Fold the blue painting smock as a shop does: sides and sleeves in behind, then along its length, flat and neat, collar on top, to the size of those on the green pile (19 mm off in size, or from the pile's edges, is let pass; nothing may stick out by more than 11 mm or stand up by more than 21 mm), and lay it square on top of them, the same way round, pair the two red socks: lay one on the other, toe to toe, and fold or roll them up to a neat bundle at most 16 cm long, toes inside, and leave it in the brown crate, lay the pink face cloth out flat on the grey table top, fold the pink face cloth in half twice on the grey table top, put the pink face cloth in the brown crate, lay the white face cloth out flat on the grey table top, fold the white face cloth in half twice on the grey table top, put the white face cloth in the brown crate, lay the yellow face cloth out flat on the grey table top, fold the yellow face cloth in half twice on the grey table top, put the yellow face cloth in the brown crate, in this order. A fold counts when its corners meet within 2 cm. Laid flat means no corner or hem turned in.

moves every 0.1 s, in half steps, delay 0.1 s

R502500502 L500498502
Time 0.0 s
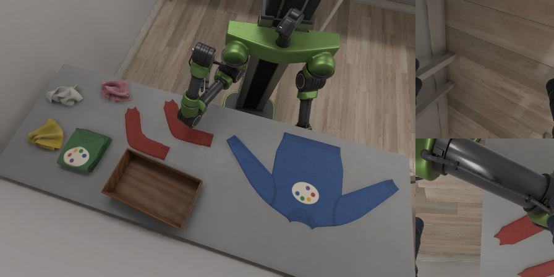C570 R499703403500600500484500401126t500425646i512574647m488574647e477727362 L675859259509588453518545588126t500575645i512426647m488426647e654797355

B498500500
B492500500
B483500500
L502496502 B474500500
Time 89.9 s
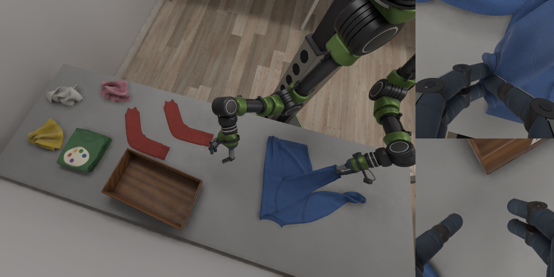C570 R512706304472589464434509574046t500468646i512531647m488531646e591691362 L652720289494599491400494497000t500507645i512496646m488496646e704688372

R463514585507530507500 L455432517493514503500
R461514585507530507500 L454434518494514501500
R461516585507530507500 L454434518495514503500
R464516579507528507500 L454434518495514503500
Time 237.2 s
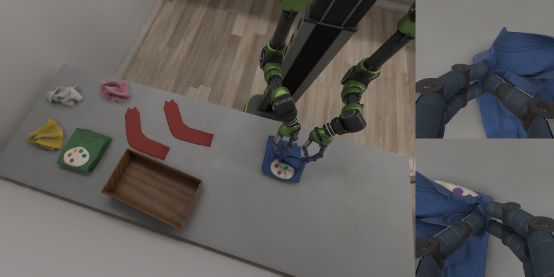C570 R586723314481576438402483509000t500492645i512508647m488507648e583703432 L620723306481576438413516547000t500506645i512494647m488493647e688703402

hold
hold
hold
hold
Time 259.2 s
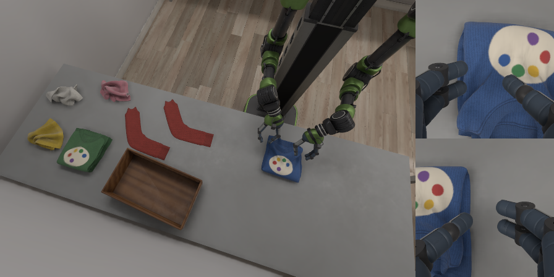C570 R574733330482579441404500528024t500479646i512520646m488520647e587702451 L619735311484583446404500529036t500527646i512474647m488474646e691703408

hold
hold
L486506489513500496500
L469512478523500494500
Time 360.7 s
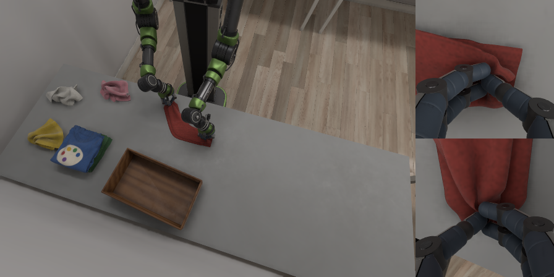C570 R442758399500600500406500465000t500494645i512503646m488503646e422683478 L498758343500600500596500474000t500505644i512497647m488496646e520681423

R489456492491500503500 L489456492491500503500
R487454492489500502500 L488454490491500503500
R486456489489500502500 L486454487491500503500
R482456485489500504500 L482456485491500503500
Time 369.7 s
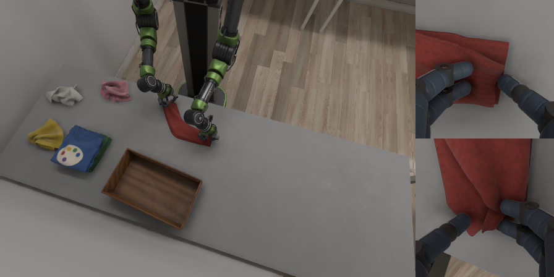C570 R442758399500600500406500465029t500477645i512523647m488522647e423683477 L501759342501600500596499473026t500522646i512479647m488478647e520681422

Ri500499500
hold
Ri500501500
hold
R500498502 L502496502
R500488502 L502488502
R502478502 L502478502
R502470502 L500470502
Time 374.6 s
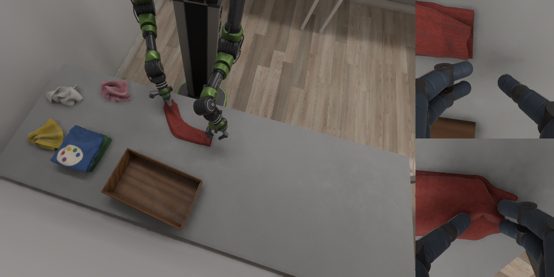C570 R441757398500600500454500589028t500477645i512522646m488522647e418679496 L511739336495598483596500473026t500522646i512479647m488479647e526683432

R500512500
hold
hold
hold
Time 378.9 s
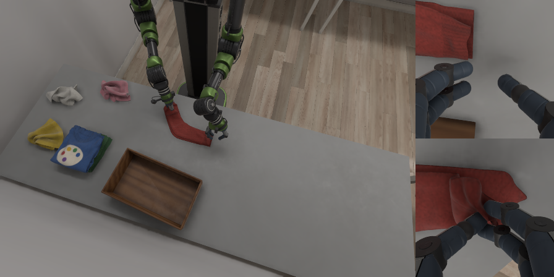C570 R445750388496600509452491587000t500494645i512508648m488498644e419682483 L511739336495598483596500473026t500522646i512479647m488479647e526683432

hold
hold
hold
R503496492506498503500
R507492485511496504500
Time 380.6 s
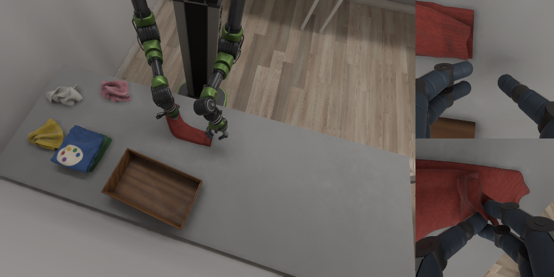C570 R450747375485591539448460575000t500494645i512508648m488498644e427682450 L511739336495598483596500473026t500522646i512479647m488479647e526683432

R507508481513498504500
R507510481511498504500
R508510479511498504500
R508510479512500502500
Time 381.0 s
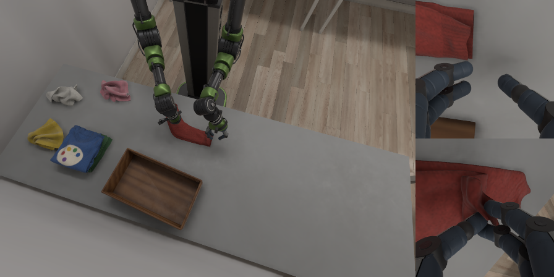C570 R451749371482587547448452571000t500494645i512508648m488498644e430679441 L511739336495598483596500473026t500522646i512479647m488479647e526683432

R507510483510500502500
R506510487506500501500
R504510489504500503500
R504508489504500503500
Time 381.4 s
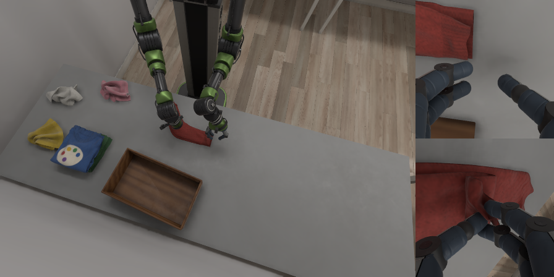C570 R453751368481583552449446567000t500494645i512508648m488498644e433676432 L511739336495598483596500473026t500522646i512479647m488479647e526683432

hold
hold
hold
hold
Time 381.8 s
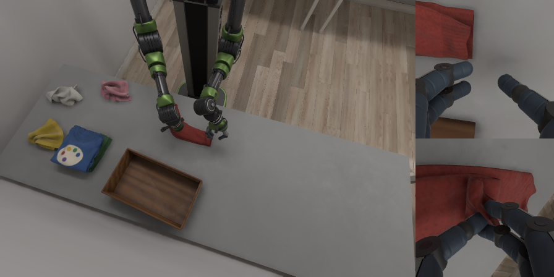C570 R453752366480582554450444566000t500494645i512508648m488498644e434674429 L511739336495598483596500473026t500522646i512479647m488479647e526683432

R498502502
R494504499
R492506499
R492506499
hold
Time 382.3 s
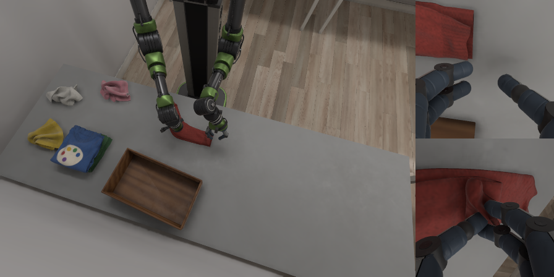C570 R452753366480582554450444566000t500494645i512508648m488498644e434674428 L511739336495598483596500473026t500522646i512479647m488479647e526683432

hold
hold
R497496504t500524485m500486492
Rt500516491i500483491m500494496
R497494506t500498498i500499496m500510501
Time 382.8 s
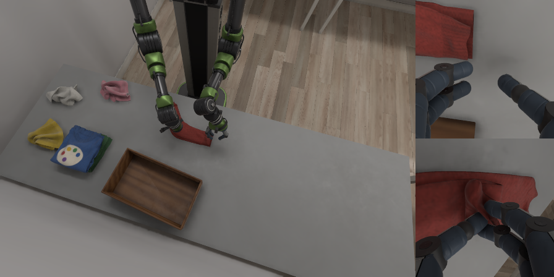C570 R452753366480582554450444566000t500494645i512508648m488498644e433674428 L511739336495598483596500473026t500522646i512479647m488479647e526683432

Rt500486501i500511498m500518502
R499494506t500484501i500512498m500515501
R499494506t500483501i500513499m500516502
R497494506t500492500i500507500
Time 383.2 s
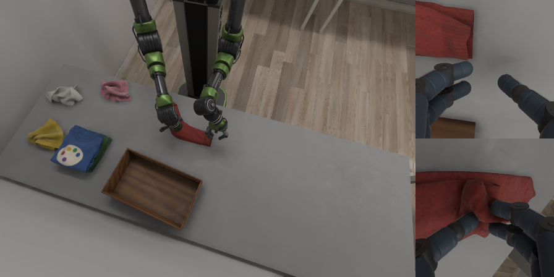C570 R452753366480582553450444566016t500482645i512517646m488513646e433675429 L511739336495598483596500473026t500522646i512479647m488479647e526683432

R497494506t500498500i500502500
R497494506i500501500m500500501
R499494506t500505499i500497500m500495499
Rt500508498i500494499m500492498
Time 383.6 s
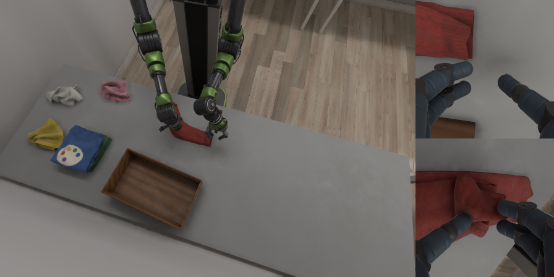C570 R451752367480582554450444566025t500478645i512521646m488518647e433675431 L511739336495598483596500473026t500522646i512479647m488479647e526683432

Rt500510497i500492498m500491497
Rt500506498m500494498
Rt500502500i500498500m500498500
Rt500498501
R500496502t500497502i500502502m500502502
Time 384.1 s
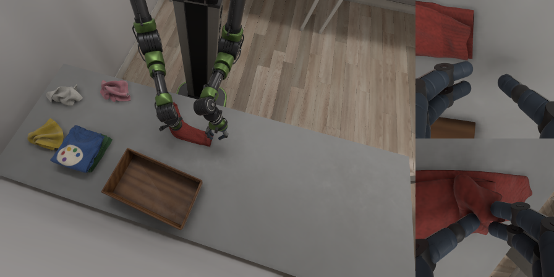C570 R451752367480582554450444566010t500486643i512515645m488511645e433675431 L511739336495598483596500473026t500522646i512479647m488479647e526683432

R500488498498500500500
R503478492496500497500t500498501
R504472489494500497500
R503470492494500497500
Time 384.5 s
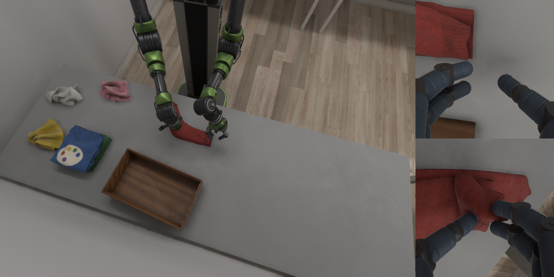C570 R452749366480583552449446567014t500483645i512517646m488512646e433675431 L511739336495598483596500473026t500522646i512479647m488479647e526683432

R496474511486502498500t500496501i500503500m500507500
R490476535479504494500
R485478554471506493500i500503500m500507500
R484476560469506493500
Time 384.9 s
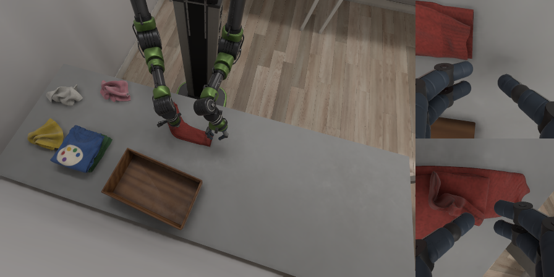C570 R451745368484588544449454573021t500480645i512519646m488518646e431678438 L511739336495598483596500473026t500522646i512479647m488479647e526683432

R481478562469506493500t500499500
R484480558471506493500
R484492556475506492500
R485502552477506492500
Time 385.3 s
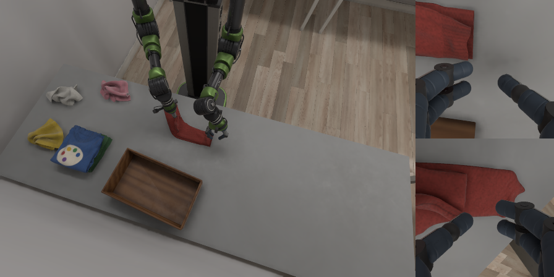C570 R448741379489596527450471582024t500479646i512520646m488520646e425683459 L511739337495598483596500473026t500522646i512479647m488479647e526683432

R485510552479506492500
R485514552479506494500
R485514554479506494500
R485516552479506494500
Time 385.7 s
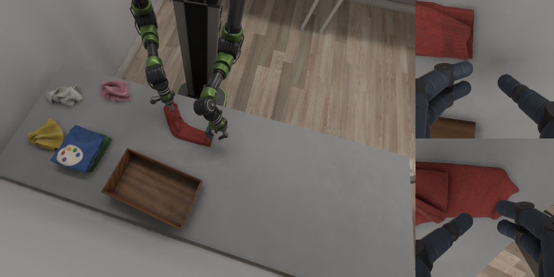C570 R445743388495599513453487587024t500479646i512520646m488520646e420683481 L511739336495598483596500473026t500522646i512479647m488479647e526683432

R485514552479506492500
R488514549479506492500
R492508535
hold
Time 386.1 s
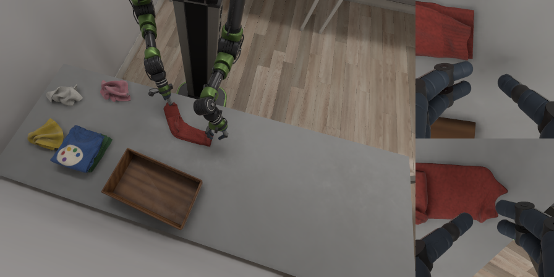C570 R443746396500600501455499589024t500479646i512520646m488520646e417679495 L511739337495598483596500473026t500522646i512479647m488479647e526683432

R499500506498500500500
hold
hold
R503516505
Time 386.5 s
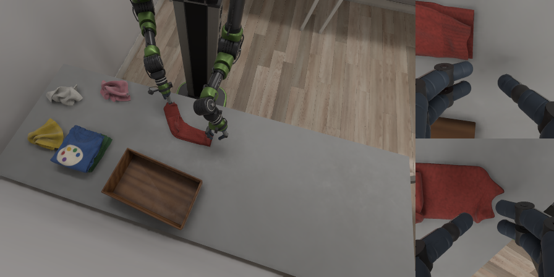C570 R443746397500600500455500589024t500479646i512520646m488520646e417679496 L511739336495598483596500473026t500522646i512479647m488479647e526683432

R505534507
R507546509
R507546507
R505538505
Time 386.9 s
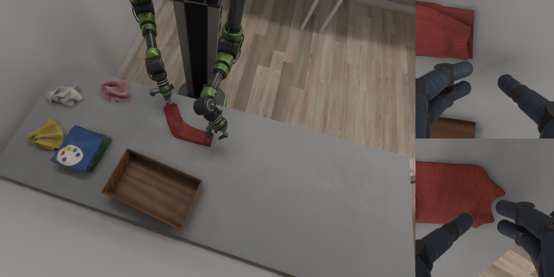C570 R443752398500600500455500589024t500479646i512520646m488520646e416679496 L511739337495598483596500473026t500522646i512479647m488479647e526683432

R504528503
R502520502
R502518502
R502518502
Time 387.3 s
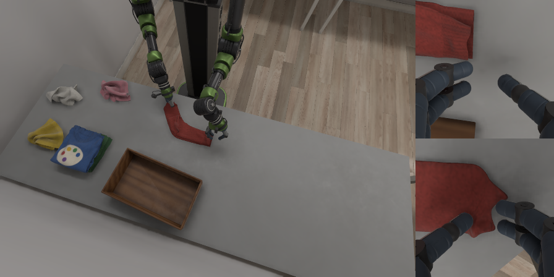C570 R444757398500600500455500589024t500479646i512520646m488520646e416679495 L511739336495598483596500473026t500522646i512479647m488479647e526683432

R502518502
R500512502
hold
R500502502
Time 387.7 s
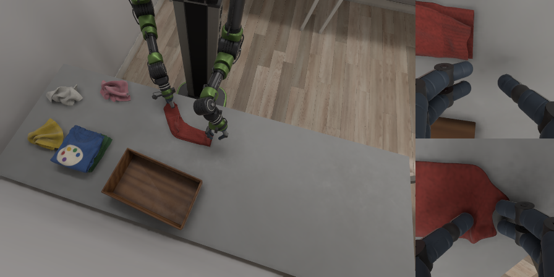C570 R444760398500600500455500589023t500479645i512520646m488520646e416680494 L511739336495598483596500473026t500522646i512479647m488479647e526683432

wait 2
R500502500t500504500i500495500m500496500
R502502498
R503502496t500504500
R505502497t500504500i500495500m500496500
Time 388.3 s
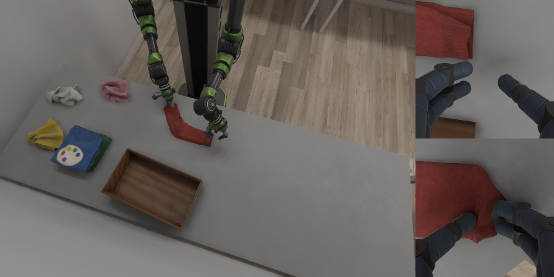C570 R444760397500600500455500589017t500483645i512516647m488517646e417680494 L511739336495598483596500473026t500522646i512479647m488479647e526683432

R503502496t500504500i500495500m500496500
R503502496t500503501i500495500m500496500
R503502496t500503501i500495500m500496500
R505502497t500503501i500495500m500496500
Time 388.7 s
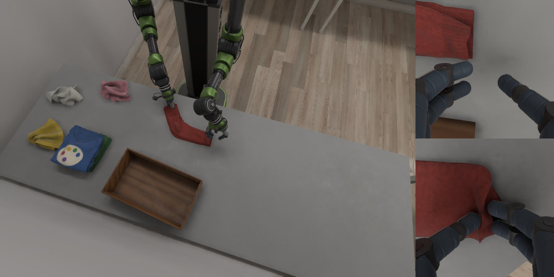C570 R445760396500600500455500589007t500488645i512511647m488513646e417680493 L511739336495598483596500473026t500522646i512479647m488479647e526683432

R503502496t500504500i500495500m500496500
R503502496t500504500i500495500m500496500
R502502498t500504500i500495500m500496500
Rt500504501i500494500m500495500
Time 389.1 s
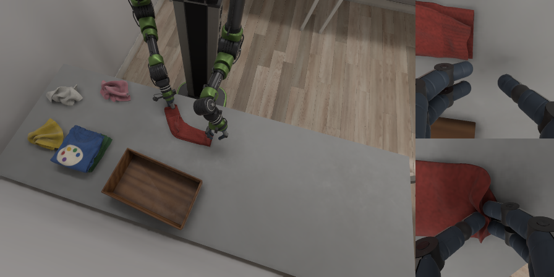C570 R445760395500600500455500589000t500492645i512507647m488509646e417680491 L511739336495598483596500473026t500522646i512479647m488479647e526683432

Rt500504500i500494499m500495500
Rt500499500i500498499m500494500
R500504502t500500499m500493499
Rt500502499i500496498m500497499
Rt500512495i500489495m500491495
Rt500521489i500482491m500484491
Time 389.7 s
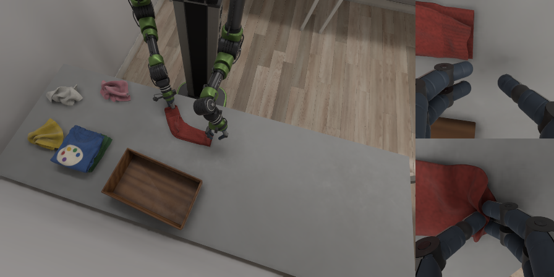C570 R446760395500600500455500589000t500493645i512506647m488506647e417681491 L511739336495598483596500473026t500522646i512479647m488479647e526683432

Rt500527484i500477488m500479488
Ri500477488
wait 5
R500494500
R500488498
R499482496
R499480494
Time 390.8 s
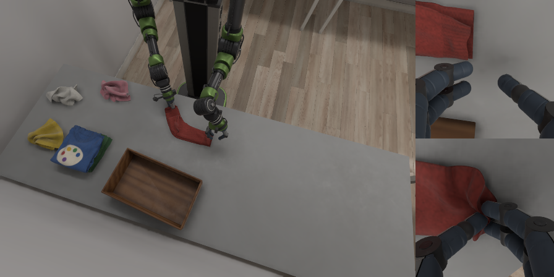C570 R446759395500600500455500589000t500494645i512506647m488505647e417681491 L511739336495598483596500473026t500522646i512479647m488479647e526683432

R499478494
R501478494
R503478492504498503500
R504480490508498503500
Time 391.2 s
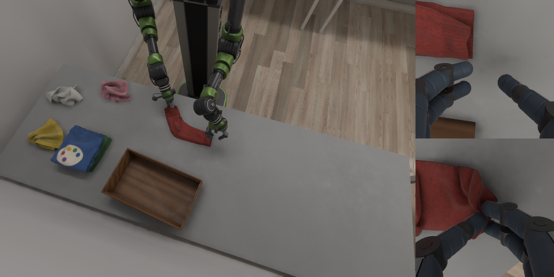C570 R445756393500600500455500589000t500494645i512506647m488505647e417681491 L511739336495598483596500473026t500522646i512479647m488479647e526683432

R504480487510496504500
R505480485510496504500
R505480485510496504500
R506480487510496504500
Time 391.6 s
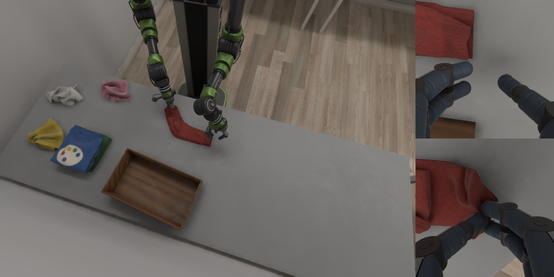C570 R446752391498600506453494588000t500494645i512506647m488505647e419682485 L511739336495598483596500473026t500522646i512479647m488479647e526683432

R503486492508498501500
hold
hold
R500498502
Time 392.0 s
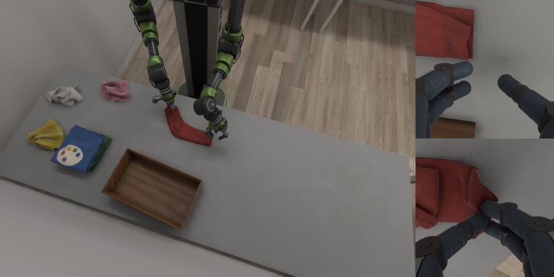C570 R447750389497599510452490587000t500494645i512506647m488505647e419682482 L511739336495598483596500473026t500522646i512479647m488479647e526683432

hold
R502498500
R503494492506498503500
R507490485511496504500
R508486477515494505500
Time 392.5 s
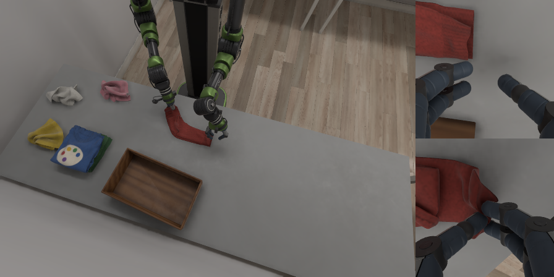C570 R447749389496599512452488587000t500494645i512506647m488505647e419683482 L511739337495598483596500473026t500522646i512479647m488479647e526683432

R508486475517494505500
R506484475519494505500
R506486477519496507500
R506490477517496505500
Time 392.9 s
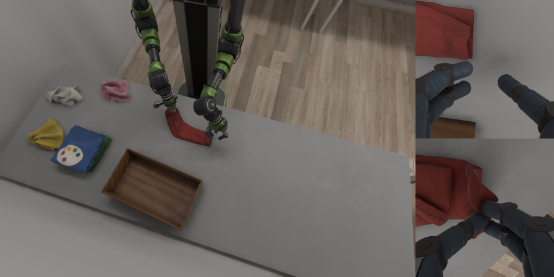C570 R448747384492597522449477583000t500494645i512506647m488505647e422683471 L511739336495598483596500473026t500522646i512479647m488479647e526683432

R508496477517496505500
R508500475517496505500
R506500475517496505500
R506500475517496505500
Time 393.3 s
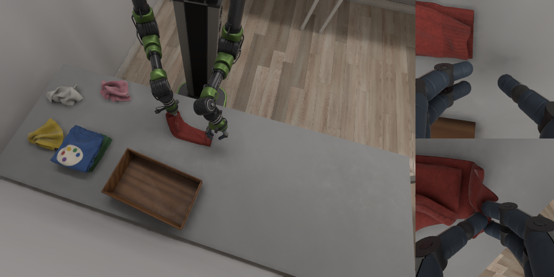C570 R450746379487593534448465578000t500494645i512506647m488505647e426683458 L511739336495598483596500473026t500522646i512479647m488479647e526683432

R506500475517496505500
R508504477515498505500
R508508479513498504500
R507510481513498504500
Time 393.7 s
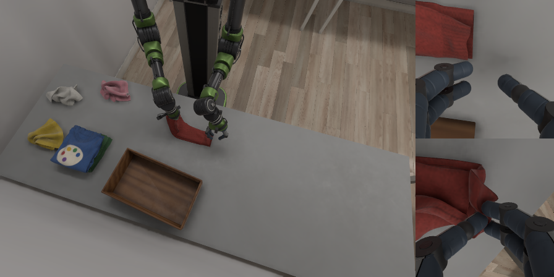C570 R451747375484589543448455573000t500494645i512506647m488505647e429681447 L511739336495598483596500473026t500522646i512479647m488479647e526683432

R505510481511498504500
R505510481511498504500
R505510483511498504500
R507508485510500502500
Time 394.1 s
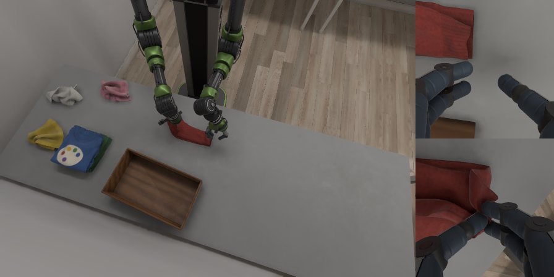C570 R452749372481585549449449569000t500494645i512506647m488505647e430679440 L511739336495598483596500473026t500522646i512479647m488479647e526683432

R506506489508500501500
R503506492
R503506492504500503500
hold
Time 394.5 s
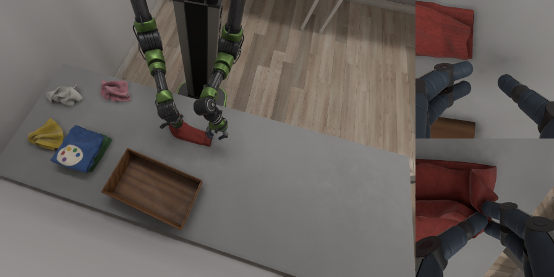C570 R453750370480582553449445566000t500494645i512506647m488505647e432677434 L511739336495598483596500473026t500522646i512479647m488479647e526683432

hold
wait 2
R499498504t500523486i500479489m500481490
R497496504t500510493i500491494m500493495
R497496504t500491499i500509499m500509499
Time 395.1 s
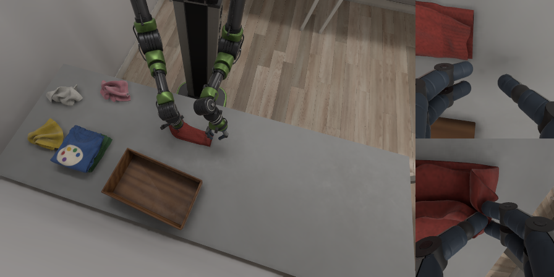C570 R453751369479582554450444566000t500494645i512506647m488505647e433676432 L511739336495598483596500473026t500522646i512479647m488479647e526683432

R497494504t500482501i500517500m500517500
R499494504t500480501i500519500m500519500
R499494506t500486502i500513501m500513501
Rt500495500i500505500m500505500
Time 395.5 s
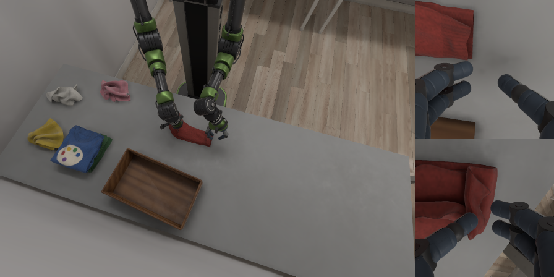C570 R453750369480582554450444566020t500480645i512518647m488518646e433676433 L511739336495598483596500473026t500522646i512479647m488479647e526683432

R499494506
Rt500501500
R499494504
R499494504
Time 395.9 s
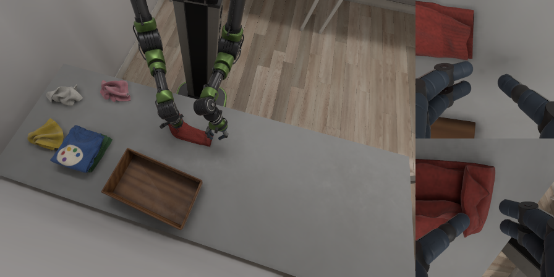C570 R452749370480582554450444566030t500476645i512523647m488523646e432676434 L511739336495598483596500473026t500522646i512479647m488479647e526683432

R497494504
hold
R499498504
hold
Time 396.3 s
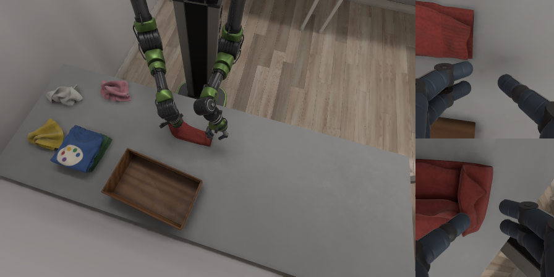C570 R452748370480582554450444566030t500476645i512523647m488523646e432677434 L511739336495598483596500473026t500522646i512479647m488479647e526683432

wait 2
R501494496t500497500i500503500m500503500
R504488490498500498500t500493500i500507500m500507500
R504484487496500497500
R504484487
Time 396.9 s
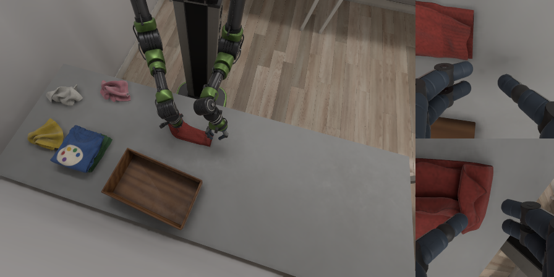C570 R453747369480582553449445566038t500472645i512527647m488527646e432676434 L511739336495598483596500473026t500522646i512479647m488479647e526683432

R505482485496500499500
R504482487494500499500
R502480500487502496500
R495480515477504494500
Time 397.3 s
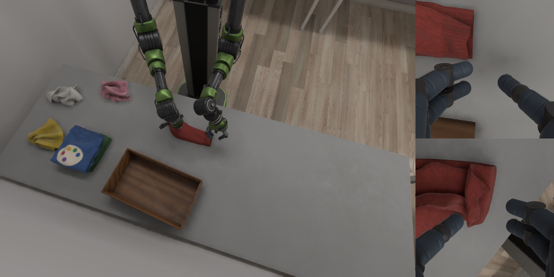C570 R454744366481584551449447568044t500469645i512530647m488530646e433676432 L511739336495598483596500473026t500522646i512479647m488479647e526683432

R491478527471506493500
R491478531469506493500
R491478531469508493500
R491480531471508491500
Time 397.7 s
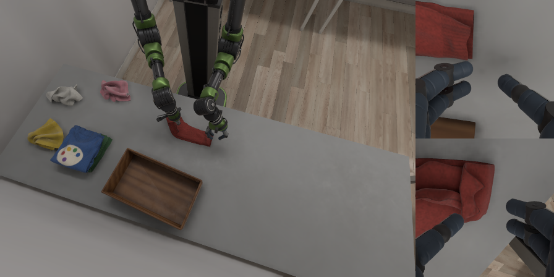C570 R452740371487593533450465579044t500469645i512530647m488530646e428682449 L511739337495598483596500473026t500522646i512479647m488479647e526683432

R491488531471506491500
R493498531471506491500
R492506533471508491500
R492508533473508491500
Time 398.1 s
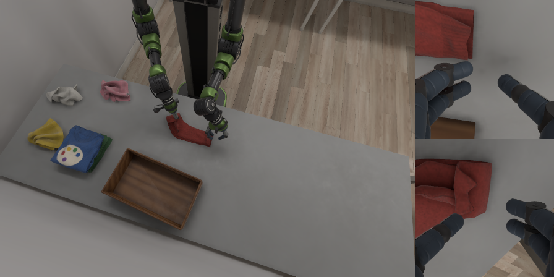C570 R451739375493598518451481585044t500469645i512530647m488530646e425683461 L511739336495598483596500473026t500522646i512479647m488479647e526683432

R492508533473508491500
R493508529473506491500
R494506521481504495500
hold
